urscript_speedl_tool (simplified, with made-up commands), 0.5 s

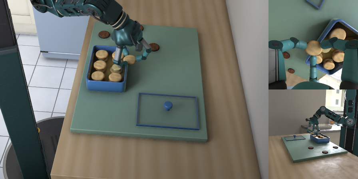R 21 830 939, 14 99 0, -99 14 7, 37, tips 0 -26 136, 24 14 136, -24 14 136. Base. Camera 1829, 3 72 70, 100 -4 0

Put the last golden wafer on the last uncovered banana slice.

speedl(in_tool([-0.009, 0.080, 0.017, 0.29, 0.01, 0.04]), a=5)
rq_move(216)
set_thumb([0.000, 0.000, 0.000])
set_index([0.000, 0.000, 0.000])
set_middle([0.000, 0.000, 0.000])
set_base([0.000, 0.000, 0.000])
